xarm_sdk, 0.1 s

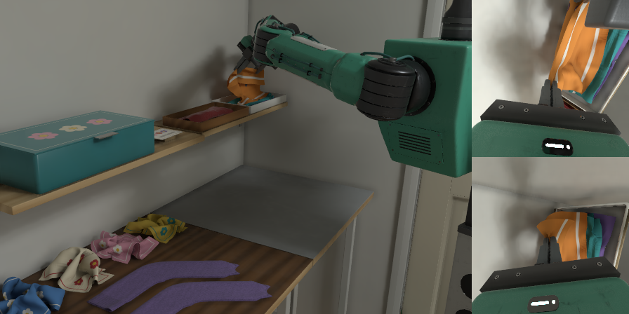R 925 -167 438, 71 3 -71, -63 -42 -65, 2. L 872 -21 455, 66 15 -74, -67 -31 -67, 2. Base. Camera -526 1200 689, 72 -63 -30, -65 -76 3
right.set_servo_cartesian([924.6, -166.9, 438.0, -137.4, -16.2, -70.5])
right.set_gripper_position(18)
left.set_servo_cartesian([872.2, -20.6, 455.4, -137.6, -5.9, -70.4])
left.set_gripper_position(18)
base.move(0.0, 0.0, 0.0)

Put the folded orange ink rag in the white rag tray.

right.set_servo_cartesian([935.6, -164.0, 428.6, -137.3, -16.2, -70.6])
right.set_gripper_position(15)
left.set_servo_cartesian([883.0, -16.7, 445.2, -137.5, -6.0, -70.4])
left.set_gripper_position(13)
base.move(0.0, -0.1, 0.0)
